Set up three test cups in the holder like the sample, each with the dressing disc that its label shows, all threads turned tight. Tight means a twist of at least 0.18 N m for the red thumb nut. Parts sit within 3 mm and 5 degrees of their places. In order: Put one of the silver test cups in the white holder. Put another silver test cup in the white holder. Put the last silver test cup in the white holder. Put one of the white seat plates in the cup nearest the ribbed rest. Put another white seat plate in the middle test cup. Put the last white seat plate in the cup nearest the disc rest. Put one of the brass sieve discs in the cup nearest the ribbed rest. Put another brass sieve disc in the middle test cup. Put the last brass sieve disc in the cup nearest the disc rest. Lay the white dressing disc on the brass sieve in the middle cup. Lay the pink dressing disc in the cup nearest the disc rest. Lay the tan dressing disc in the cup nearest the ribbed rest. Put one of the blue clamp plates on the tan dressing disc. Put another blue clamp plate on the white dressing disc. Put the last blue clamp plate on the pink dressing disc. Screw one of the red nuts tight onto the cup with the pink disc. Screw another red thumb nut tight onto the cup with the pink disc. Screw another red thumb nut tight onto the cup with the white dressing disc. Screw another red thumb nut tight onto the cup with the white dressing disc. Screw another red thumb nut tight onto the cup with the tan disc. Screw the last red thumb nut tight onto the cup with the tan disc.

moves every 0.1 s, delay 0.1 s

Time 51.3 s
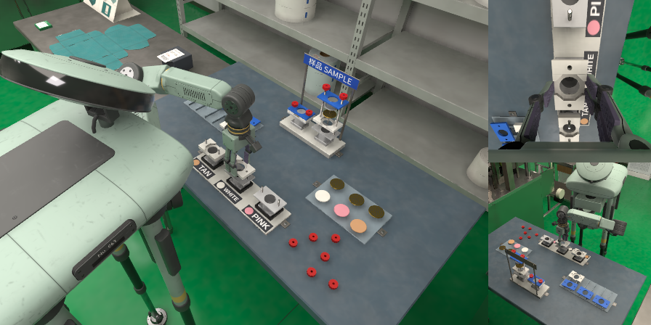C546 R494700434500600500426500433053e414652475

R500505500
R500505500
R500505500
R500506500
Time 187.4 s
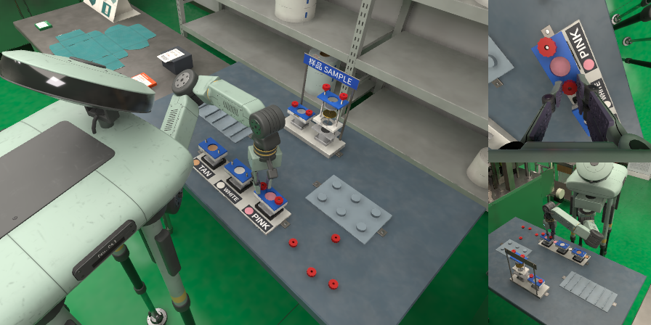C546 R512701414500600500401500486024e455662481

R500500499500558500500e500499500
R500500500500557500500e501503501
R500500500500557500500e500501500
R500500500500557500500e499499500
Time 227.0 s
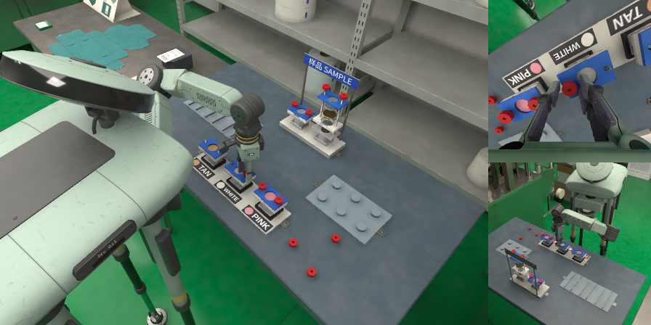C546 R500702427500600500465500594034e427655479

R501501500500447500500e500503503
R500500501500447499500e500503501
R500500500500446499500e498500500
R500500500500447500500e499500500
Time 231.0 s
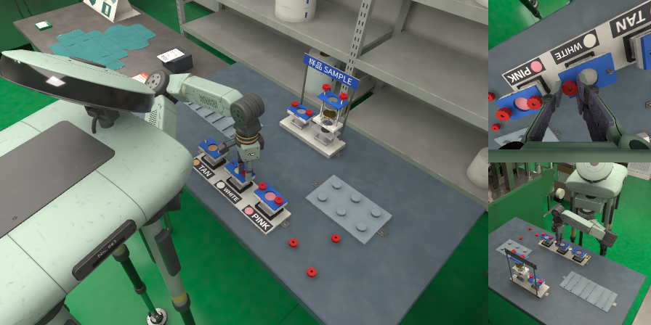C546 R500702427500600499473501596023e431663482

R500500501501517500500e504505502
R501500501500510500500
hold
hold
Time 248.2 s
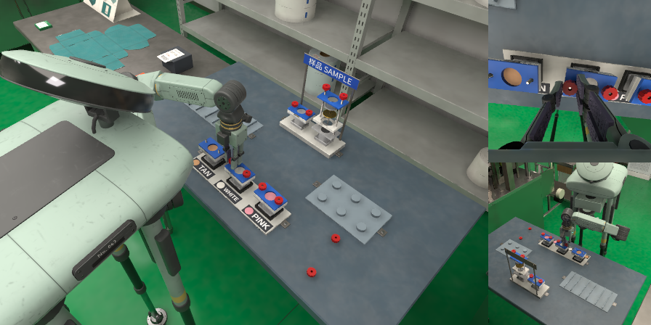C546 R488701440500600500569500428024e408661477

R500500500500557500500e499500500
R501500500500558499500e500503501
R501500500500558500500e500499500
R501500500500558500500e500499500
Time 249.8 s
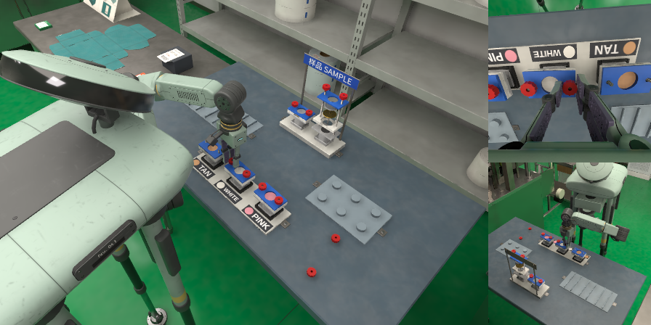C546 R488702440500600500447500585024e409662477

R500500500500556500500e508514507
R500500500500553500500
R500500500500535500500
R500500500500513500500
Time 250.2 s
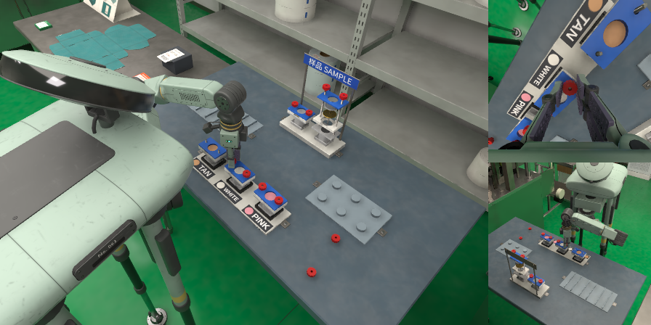C546 R488702440500600500522500598024e412668480

hold
hold
R500500500500477500510e489482492
R500500500500454500500
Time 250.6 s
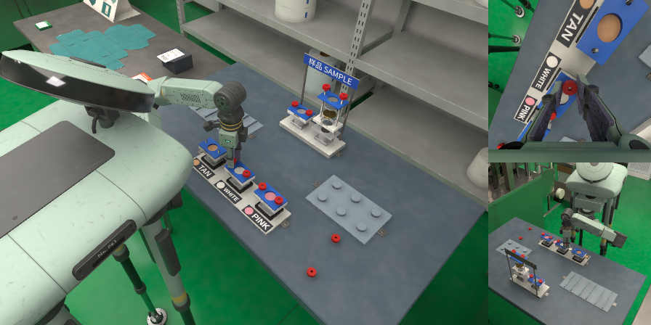C546 R488702440500600500523500597024e413671481

R500500500500444500500
R500500500500444500500e482464479
R500500501500444500500e487471482
R500500500500444500500e492484489
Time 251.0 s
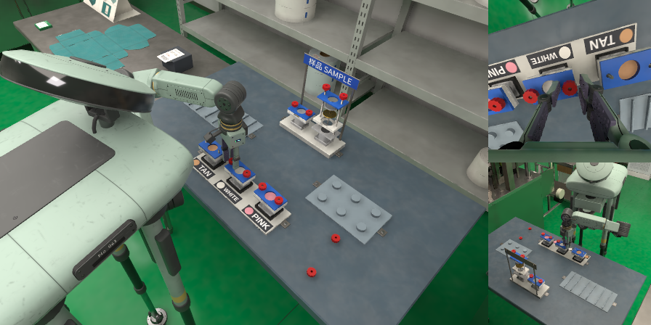C546 R488702440500600500445499584034e406656474

R501500500500443499500e497496497
R500500500500444499500e499500499
R500500500500443500500e500501501
R500500500500445500500e501502502
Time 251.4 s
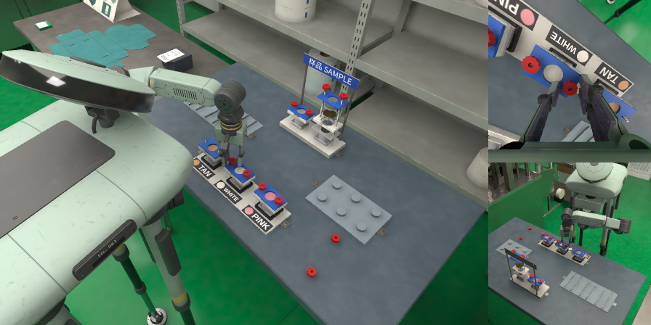C546 R488702440500600500401500516034e404652471

R500500500500444500500e500501501
R500500500500444500500e500502501
R500500501500444500500e499499499
R500500501500445500500e499500500
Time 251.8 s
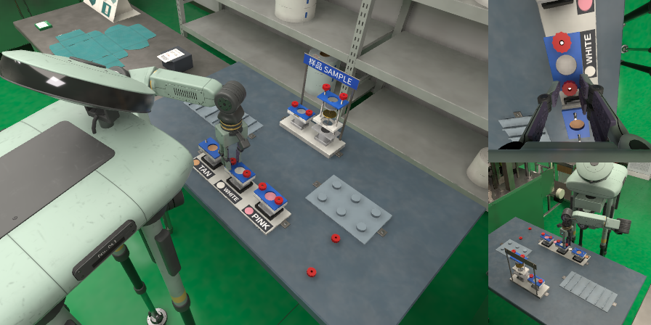C546 R488702440500600500421500438034e404653471

R500500500500444500500e499499499
R500500500500444500500e499501500
R500500500500443500500e500502501
R500500500500444500500e500501501
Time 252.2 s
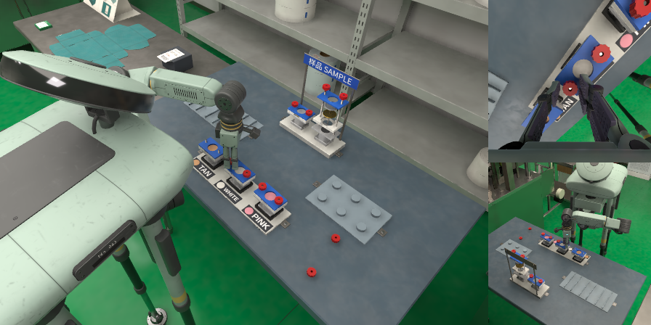C546 R488702440500600500493500400034e404652471

R500500500500444500500e500501501
R499500500500443500500e499498498
R499500500500443500500e499501500
R500500499500443500500e500500500
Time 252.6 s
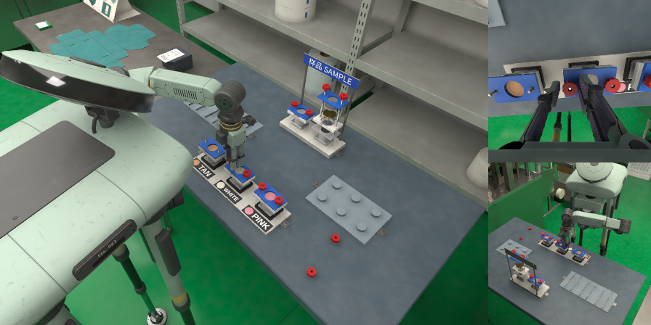C546 R488702440500600500568500427034e404652471

R500500499500443500500e501500500
R500500500500444500500e501502501
R500500500500444500500e500500500
R500500500500447500500e498493495
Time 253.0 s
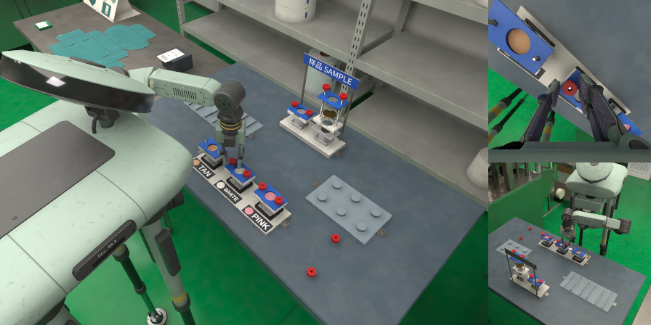C546 R488702440500600500600500501034e404653471

R500500500500466500500
hold
R500500500500498500500
R500500500500500500482
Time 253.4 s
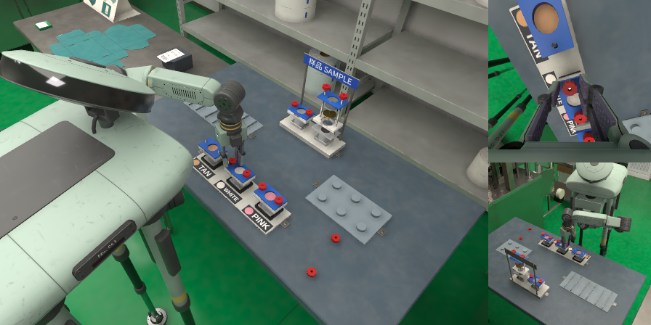C546 R488702440500600500592500540034e403650469

hold
hold
hold
hold
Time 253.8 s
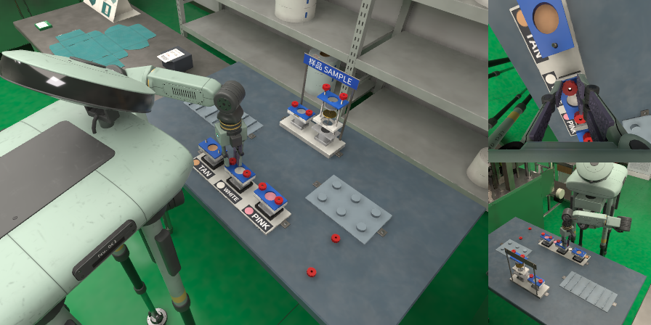C546 R488702440500600500592500540024e403650469

hold
R500500500500504500500
R500500500500523500500e508517512
R500500500500544500500
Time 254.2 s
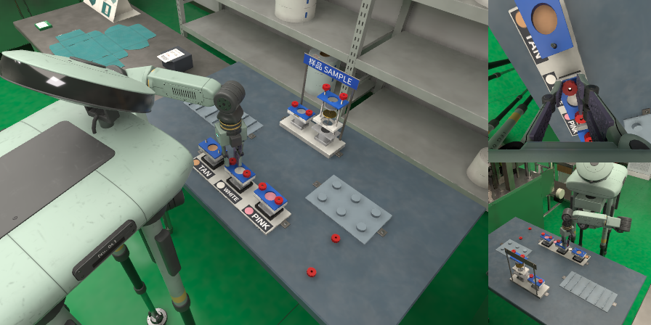C546 R488702440500600500594500535024e403650469

R501500500500555500490
R500500500500557500500e511521512
R500500500500557500500e504506503
R500500500500557500500e499498499
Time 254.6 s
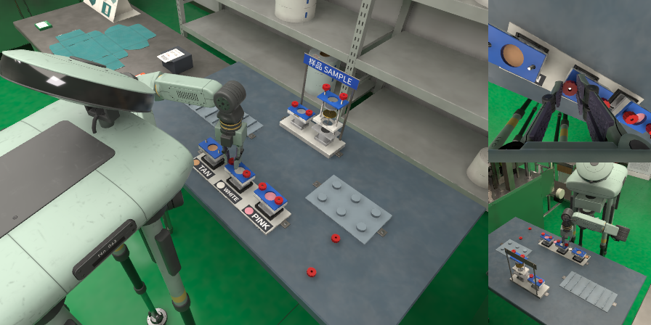C546 R488702440500600500590500457023e408662477

R500500500500556500500e500498499
R500500500500556500500e499497498
R500500500500557500500e501501500
R500500500500558500500e503503502
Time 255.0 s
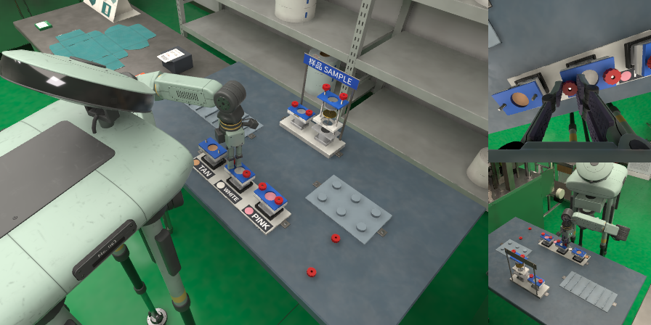C546 R488702440500600500530500405023e408661476

R500500500500557500500e502503502
R500500500500557500500e500498499
R500500500500557500500e500498499
R500500500500556500500e499497499
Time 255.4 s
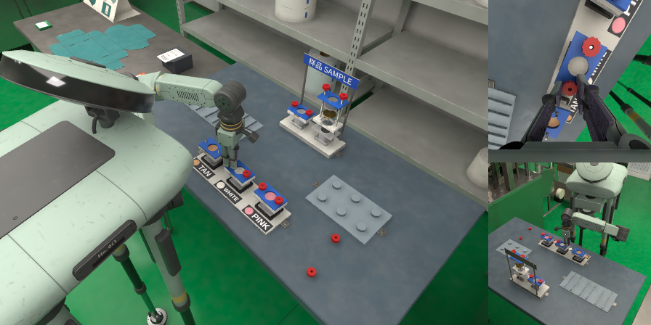C546 R488702440500600500450500414023e408662477

R500500500500558500500e501500500
R500500500500557500500e502502501
R500500500500558500500e501502501
R500500500500556500500e499498499
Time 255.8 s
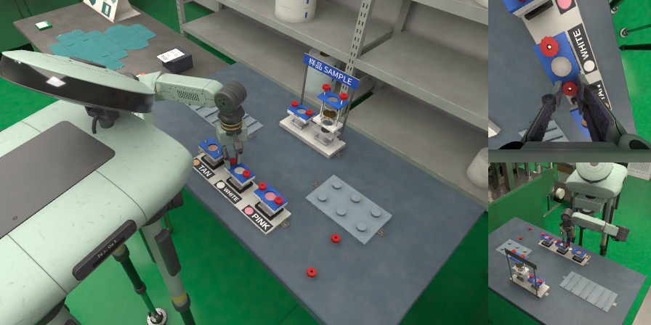C546 R488702440500600500402500481023e408662477

R500500500500556500500e499499500
R500500500500557500500e499498499
R500500500500558500500e500500500
R500500500500557500500e501504502
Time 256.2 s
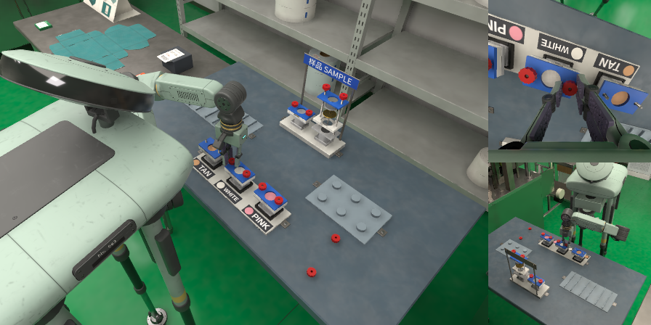C546 R488702440500600500420500560023e408662477

R500500500500556500500e501504502
R500500500500556500500e506512506
R500500500500557500500e506512506
R500500500500553500500e508515507
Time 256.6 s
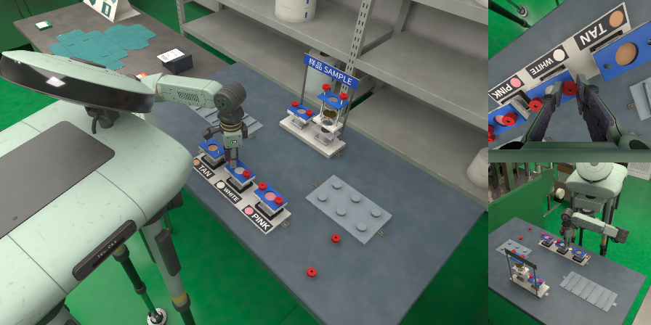C546 R488702440500600500490500600023e409664478

R500500500500534500500
hold
R500500500500502500500
hold
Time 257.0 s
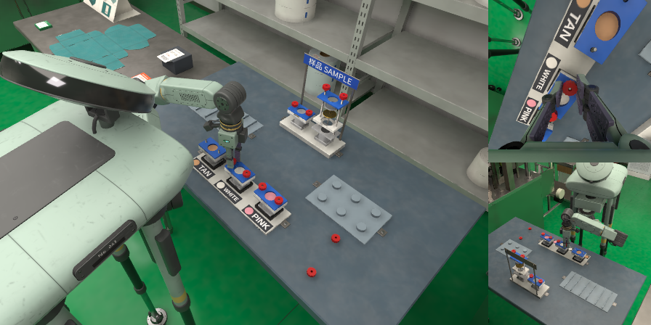C546 R488702440500600500530500595023e412669480

R500500500500496500510
R501500500500477500500e491483493
R501500500500457500500
R500500500500448500500e482465481
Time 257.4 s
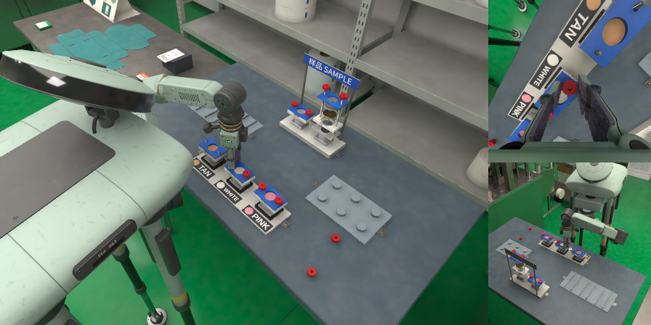C546 R488702440500600500509500600032e411666479

R500500500500445500500
R500499500500446500500e489479487
R500499500500446499500e495492494
R500500500500446499500e496495496
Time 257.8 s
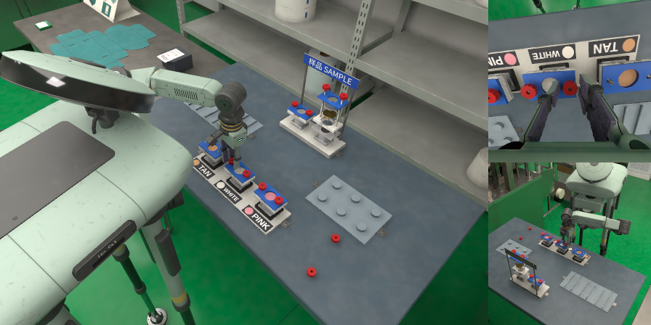C546 R488702440500600500435499576034e405653472

R500500500500445500500e498499500
R500500500500444500500e500501501
R500500501500446500500e499502501
R500500500500444499500e498500499
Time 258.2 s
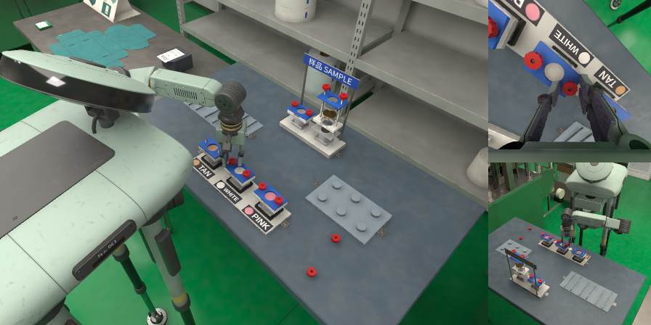C546 R488702440500600500400500505034e404652471

R500500500500445499500e500502501
R500500500500445500500e499499500
R500500501500446500500e500500500
R500500500500446500500e500501500
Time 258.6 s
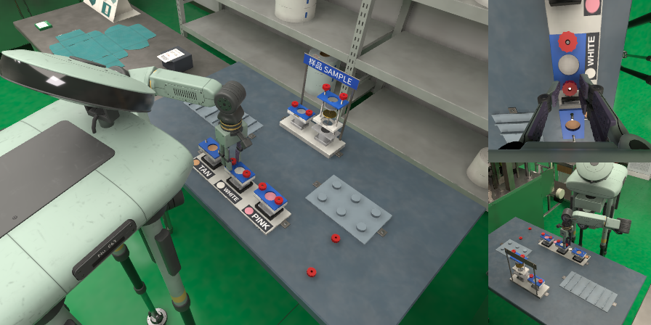C546 R488702440500600500428500431034e404652471

R500500500500446500500e500500500
R500500500500444500500e499498499
R500500500500448500500e499501501
R500500500500468500500
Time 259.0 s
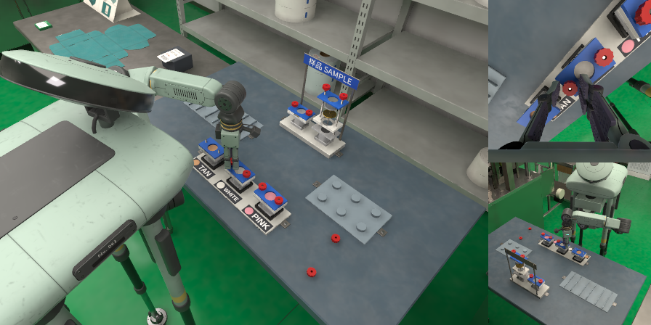C546 R488702440500600500500500400034e404652471

R500500500e500502501
R500500500500498500500
R500500500500500500482
R500500500
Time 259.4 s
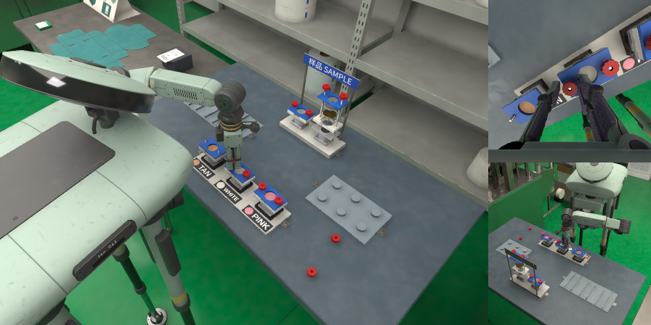C546 R488702440500600500519500402034e404653471

hold
hold
hold
hold
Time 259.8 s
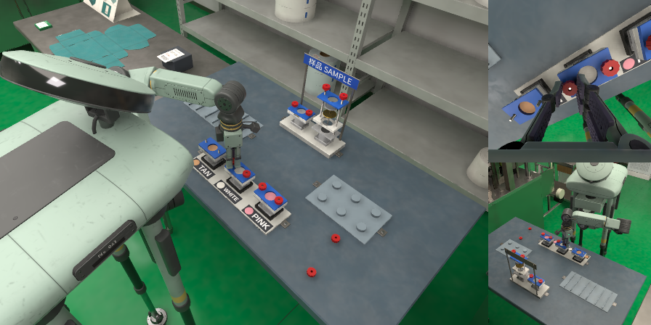C546 R488702440500600500519500402024e404653471

R500500500500504500500
R500500500500521500500
R500500500500540500500
R500500500500549500500e513528517
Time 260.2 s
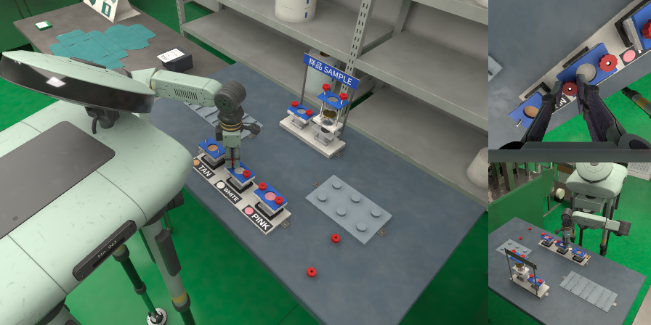C546 R488702440500600500498500400024e405655473

R500500500500551500500e508517510
R500500500500551500500e502504502
R500500500500551500500e499499499
R500500500500551500500e500500500
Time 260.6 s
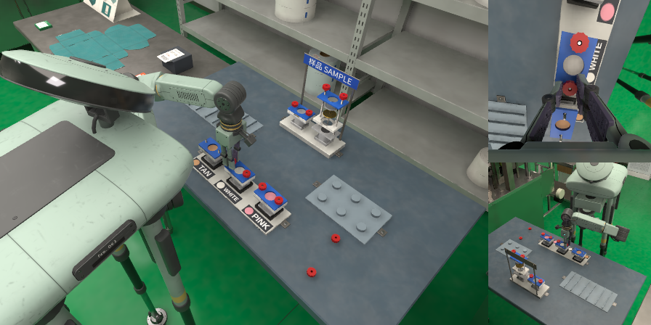C546 R488702440500600500430500428024e408662477

R500500500500551500500e501502501
R500500500500551500500e500499499
R500500500500551500500e500499499
R500500500500552500500e501500500
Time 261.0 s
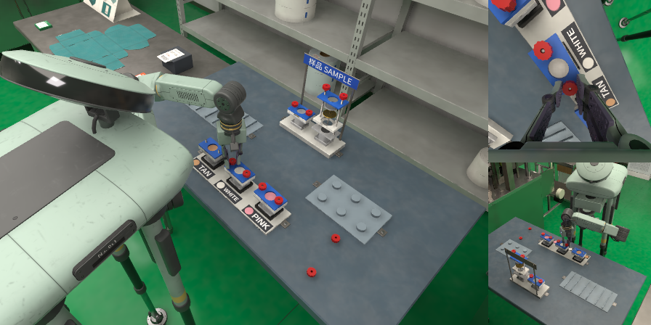C546 R488702440500600500400500495024e408663477

R500500500500551500500e502502501
R500500500500548500500e500498499
R500500500500544500500e501500500
R500500500500537500500e500498499
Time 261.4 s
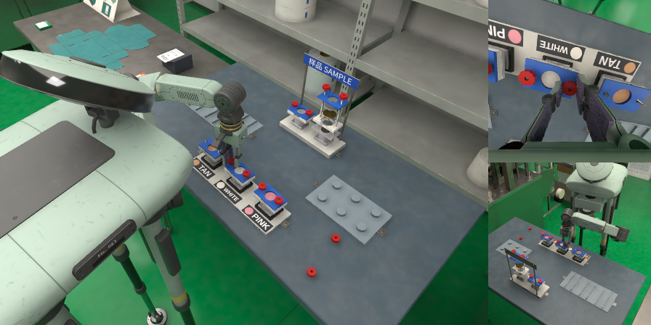C546 R488702440500600500422500562024e408663477

R500500500500530500500e500498499
R500500500500523500500e499497498
R500500500500520500500e499495497
R500500500500519500500
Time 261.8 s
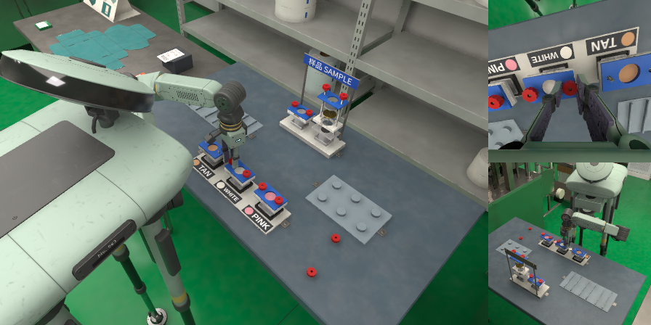C546 R488702440500600500453500588024e408662477

R500500500500517500500
R500500500500511500500
hold
hold
